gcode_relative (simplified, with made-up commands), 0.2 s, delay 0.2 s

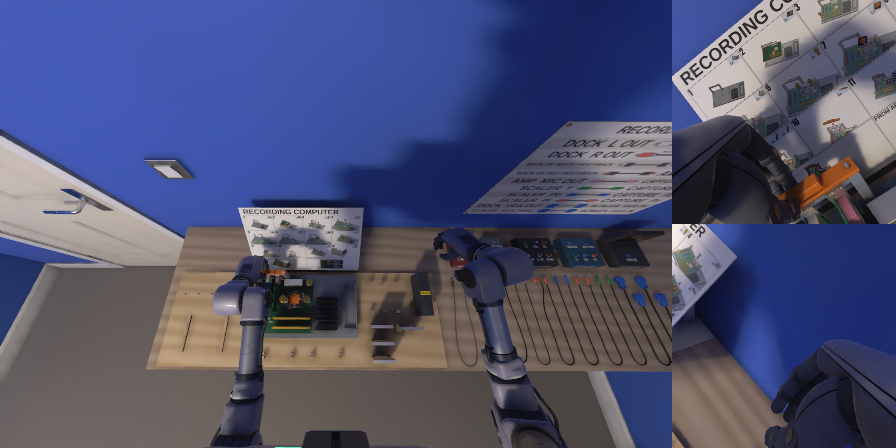R 432 -330 247, 0 0 -100, 96 26 0, 12, tips 15 33 125, 22 61 125, 5 60 125, -11 41 66, -27 38 59. L 392 255 129, 5 -2 -100, -100 -2 -5, 6, tips 14 -36 124, 21 -57 126, 5 -57 125, -12 -43 55, -28 -40 50. Base. Head 0 66. Camera 220 0 926, 41 0 -91, 0 -100 0

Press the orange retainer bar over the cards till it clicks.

T1 G91 G1 X0.0 Y0.0 Z0.0 A0.0 B0.0 C0.0 S12.4
T2 G91 G1 X-0.5 Y-0.5 Z-4.2 A0.5 B-0.1 C0.5 S0.0
T2 M100 (thumb) 1.2 -0.2 0.8
